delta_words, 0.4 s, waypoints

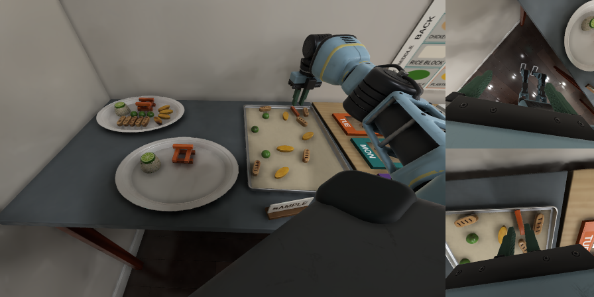R 316 370 638, 0 100 0, 99 0 13, 20. L -353 115 2, 1 100 0, 85 0 53, 110. Base. Head -32 45. Camera 425, 0 71 70, 100 0 0

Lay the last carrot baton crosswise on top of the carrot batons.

R down 36 away 4 ccw 1 L right 0 B500500500 E501500
